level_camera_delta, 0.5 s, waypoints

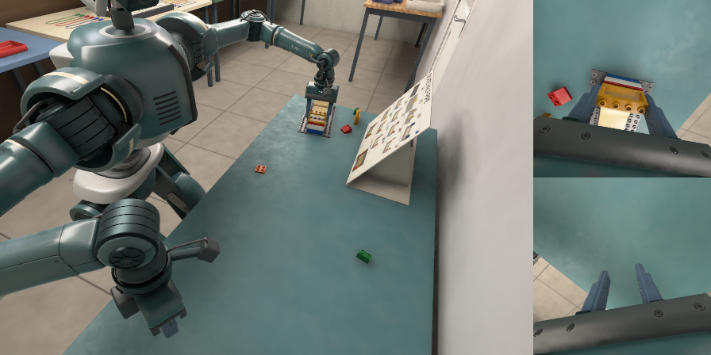R -136 480 207, 0 100 0, 61 0 -79, 39. L 221 552 990, 0 100 -1, -97 1 26, 63. Base. Camera 632, 4 66 75, 100 -5 0

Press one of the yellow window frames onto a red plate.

R501500501500500500500 L500504499500500501492
